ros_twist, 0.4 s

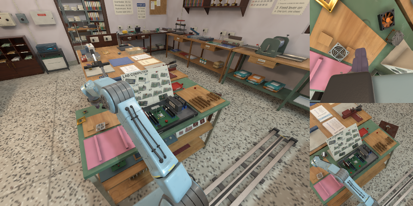R 763 134 134, 40 -1 -92, 70 -64 31, 0. Base. Camera 14 140 665, 67 -41 -62, -52 -85 0

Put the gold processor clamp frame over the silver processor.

twist: {linear: {x: 0.111, y: 0.241, z: -0.013}, angular: {x: -0.59, y: -0.26, z: 1.34}}
gripper: {position: 0.000}
cmd_vel: {linear: {x: 0.000, y: 0.000}, angular: {z: 0.000}}
